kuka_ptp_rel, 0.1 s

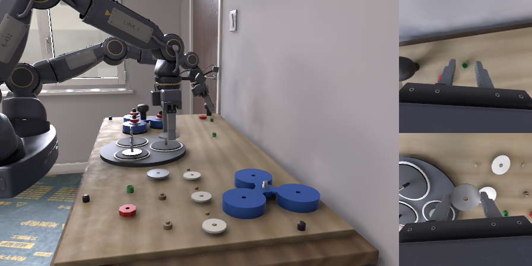R joints -2 37 6 84 -26 65 14, 532 -196 119, 0 0 -100, 9 -100 0, 57. L joints 11 68 0 26 -9 59 -26, 771 324 77, 42 -10 -90, -23 -97 0, 37. Torso joints 518. Base. Camera 448 -1061 358, 18 95 -27, 98 -19 0

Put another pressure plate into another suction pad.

R: PTP_REL {A1 -2.49, A2 1.56, A3 0.28, A4 -2.11, A5 0.11, A6 1.46, A7 2.04}
R: GRIP(47.4)
